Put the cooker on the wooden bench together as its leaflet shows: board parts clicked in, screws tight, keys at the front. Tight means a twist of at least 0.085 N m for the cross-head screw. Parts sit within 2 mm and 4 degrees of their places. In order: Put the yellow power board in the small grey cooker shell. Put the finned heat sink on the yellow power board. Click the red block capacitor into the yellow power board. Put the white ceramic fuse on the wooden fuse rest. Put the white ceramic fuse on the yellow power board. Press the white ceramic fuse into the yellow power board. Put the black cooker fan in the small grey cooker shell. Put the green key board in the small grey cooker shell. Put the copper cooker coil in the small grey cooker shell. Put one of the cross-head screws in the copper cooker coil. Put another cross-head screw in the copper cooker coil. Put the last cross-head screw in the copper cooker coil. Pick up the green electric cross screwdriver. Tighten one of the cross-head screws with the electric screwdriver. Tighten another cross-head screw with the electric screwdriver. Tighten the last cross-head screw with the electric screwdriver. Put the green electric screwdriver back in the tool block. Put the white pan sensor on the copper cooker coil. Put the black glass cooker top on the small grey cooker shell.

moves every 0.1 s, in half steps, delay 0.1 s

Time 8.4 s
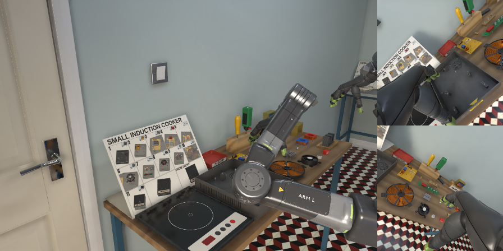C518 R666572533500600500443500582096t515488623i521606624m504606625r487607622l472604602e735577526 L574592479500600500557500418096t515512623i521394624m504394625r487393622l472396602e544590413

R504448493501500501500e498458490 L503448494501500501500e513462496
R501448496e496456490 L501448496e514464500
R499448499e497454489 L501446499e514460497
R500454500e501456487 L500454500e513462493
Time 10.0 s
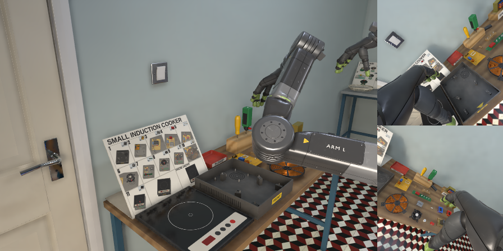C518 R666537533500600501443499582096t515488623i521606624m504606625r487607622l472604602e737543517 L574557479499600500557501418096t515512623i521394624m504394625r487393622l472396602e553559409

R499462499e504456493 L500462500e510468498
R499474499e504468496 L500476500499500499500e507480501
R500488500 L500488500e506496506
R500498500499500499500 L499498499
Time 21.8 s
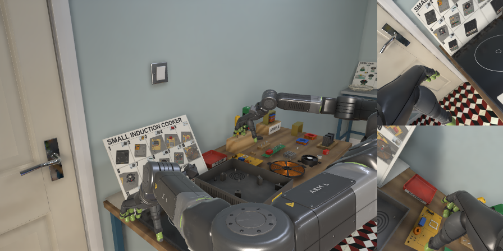C518 R568616561500600501429500570073t515488623i516605624m505547591r489545595l476552600e661571518 L474620409500600500565500424096t515512623i521394624m504394625r487393622l472396602e523560320

Rm501497492r501499487l501496474
Rm500499495r500500498l500500491
Rm500500496r500500498
Rr500500498l500500498
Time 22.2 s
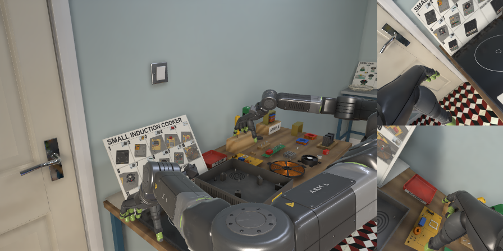C518 R568616561500600501429500570071t515488623i515605624m506543577r490540570l479539564e661571518 L474620409500600500565500424096t515512623i521394624m504394625r487393622l472396602e523560320

R503508500t500504501i500496501r500500497l500501496
R501526499i500491503m500500499r500500498
R501548499497500500500t500501500i500493501
R503562500t500504501i500493501
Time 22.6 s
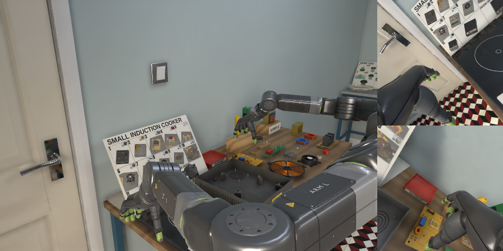C518 R568619561500600500429500570067t515491624i515602625m506544574r490540566l479539560e660572518 L474620409500600500565500424096t515512623i521394624m504394625r487393622l472396602e523560320

R503566500t500510501i500491500
R503556500t500514501m500500501
R503536500i500498498
R504516499t500503500i500502500m500501500
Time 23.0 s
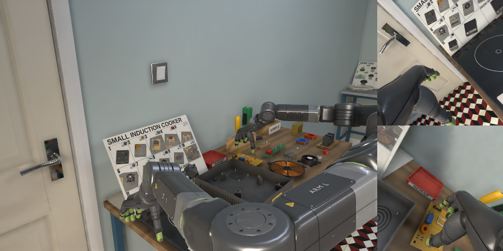C518 R568631561500600499429501570051t515500625i515590627m506543574r490540566l479539559e659578517 L474620409500600500565500424096t515512623i521394624m504394625r487393622l472396602e523560320

Rt500515500i500487500m500500497r500500498l500500498
Rt499500500i500499500m500500499r500500501l501500500
Rt501512499i501488499m500500499r500500499l500500499
Rt500493499i500506499m500500502r500500501l500500501
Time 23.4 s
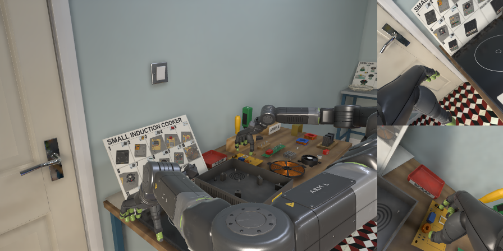C518 R568633561500600499429500570036t515511625i515583626m506544573r490540565l479539558e659579516 L474620409500600500565500424096t515512623i521394624m504394625r487393622l472396602e523560320

Rt500498499i500501499
Rt499494500i499505500
hold
Rt500499500i500501500
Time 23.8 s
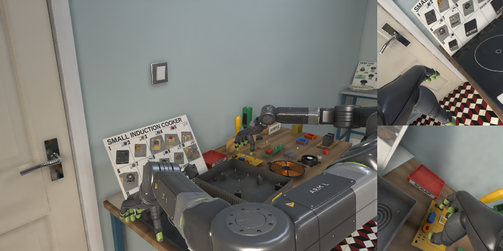C518 R568633561500600499429501570043t515507624i515586626m506544574r490540566l478539559e659579516 L474620409500600500565500424096t515512623i521394624m504394625r487393622l472396602e523560320

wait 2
R503514500
R503530500
R503544500
R501544499501500501500
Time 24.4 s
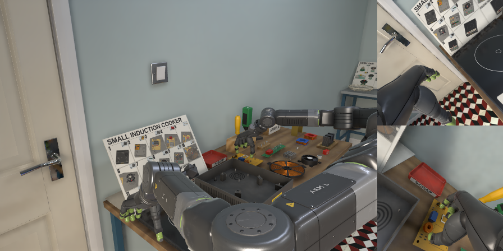C518 R568638561500600499429501570043t515507624i515587625m506544574r490540566l478539559e659580516 L474620409500600500565500424096t515512623i521394624m504394625r487393622l472396602e523560320

R503542500e494514494
R503532500
R501516501
hold
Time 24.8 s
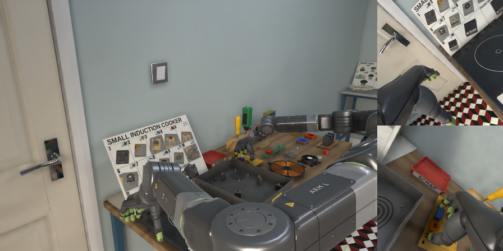C518 R568646561500600500429500570043t515507624i515587625m506544574r490540566l478539559e658583514 L474620409500600500565500424096t515512623i521394624m504394625r487393622l472396602e523560320

hold
hold
Rt500505500i500495500
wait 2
Rt500499500i500495500
